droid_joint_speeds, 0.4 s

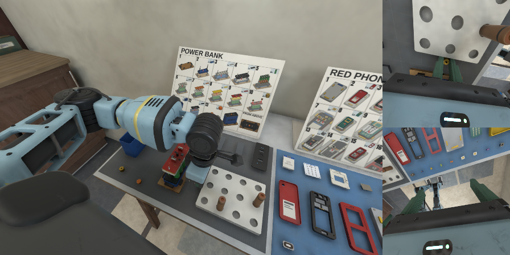R joints 137 70 -79 127 -68 107 -119, 371 -313 229, 0 0 -100, 0 -100 0, 110. L joints 109 36 -88 118 79 -90 -5, 428 126 16, 0 1 -100, -100 -6 0, 14. Torso joints 360. Base. Head 28 43. Camera 203 39 464, 64 34 -68, 47 -88 0

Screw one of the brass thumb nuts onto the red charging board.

[0.00, 0.00, 0.00, 0.00, 0.00, 0.00, 0.00, 0.00, 0.03, 0.00, 0.03, 0.01, 0.05, -0.04, 0.01, 0.93, 0.000, 0.000, 0.000, 0.000, 0.00, 0.00]
